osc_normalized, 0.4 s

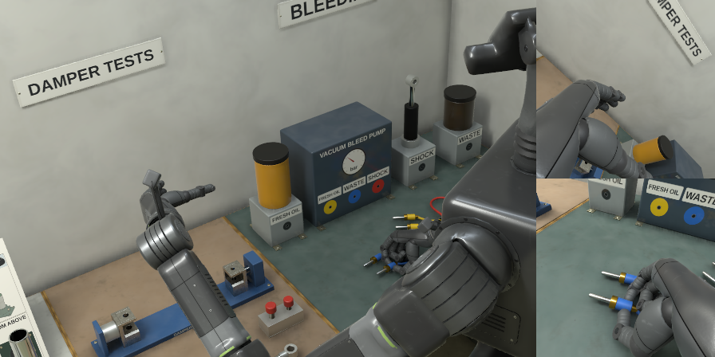R 364 -257 -2, 20 46 -86, 95 -32 5, 2, tips 18 35 106, 18 59 107, 6 44 70, -10 40 62, -21 39 57. L 588 141 387, 14 -97 -17, -96 -18 21, 96, tips 15 12 123, 21 -106 124, 4 -106 125, -13 -107 122, -28 -104 102. Base. Camera -274 889 1124, 55 -63 -54, -79 -61 -8

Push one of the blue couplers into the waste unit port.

[-0.003, -0.015, 0.057, 0.000, 0.000, 0.000, 1.00, -0.012, -0.081, 0.070, -0.017, 0.071, 0.066, 0.001, 0.000, -0.017, 0.001, -0.001, -0.016, -0.003, 0.005, -0.021, 0.000, 0.000, 0.000, 0.000, 0.000, 0.000, -1.00, 0.000, 0.000, 0.000, 0.000, 0.000, 0.000, 0.000, 0.000, 0.000, 0.000, 0.000, 0.000, 0.000, 0.000, 0.000, 0.000, 0.000, 0.000]
